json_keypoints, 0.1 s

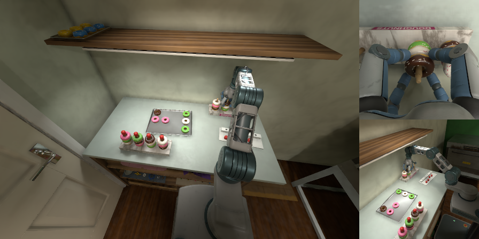R 767 -90 105, 15 -1 -99, 71 70 10, 52, tips 0 -35 157, 37 0 157, 0 36 157, -37 0 157. Base. Camera 18 174 707, 66 9 -75, 14 -99 0
{"arm": {"points": [749.2, -88.1, 223.7, 741.6, -115.2, 101.5, 792.6, -64.5, 108.5], "thumb": [0.0, -34.9, 156.8], "index": [37.3, 0.0, 157.0], "middle": [0.0, 36.3, 156.8], "ring": [-37.3, 0.0, 157.0]}, "base": [0.0, 0.0, 0.000]}

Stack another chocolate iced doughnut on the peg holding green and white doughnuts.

{"arm": {"points": [747.7, -86.9, 245.2, 733.2, -122.6, 122.0, 800.2, -55.3, 131.5], "thumb": [0.0, -48.6, 156.8], "index": [49.9, 0.0, 157.0], "middle": [0.0, 48.9, 156.8], "ring": [-49.9, 0.0, 157.0]}}
